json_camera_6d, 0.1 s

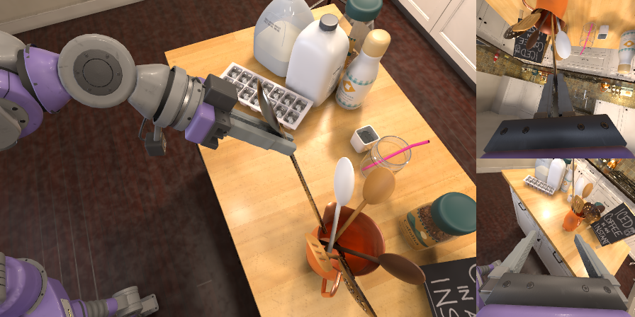R -90 297 311, 40 -40 83, 92 19 -35, 80. L 63 -21 415, 85 29 43, -11 -70 71, 7. Camera 791, -2 -44 -90
{"right": {"position": [-0.090, 0.297, 0.311], "rotation": [0.021, -0.897, -0.442, 0.917, 0.193, -0.348], "gripper": 0.080}, "left": {"position": [0.063, -0.021, 0.415], "rotation": [-0.507, 0.652, 0.564, -0.114, -0.699, 0.705], "gripper": 0.007}}

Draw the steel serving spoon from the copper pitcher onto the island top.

{"right": {"position": [-0.090, 0.297, 0.311], "rotation": [0.022, -0.897, -0.442, 0.917, 0.194, -0.348], "gripper": 0.080}, "left": {"position": [0.045, -0.038, 0.397], "rotation": [-0.481, 0.656, 0.581, -0.104, -0.701, 0.705], "gripper": 0.000}}
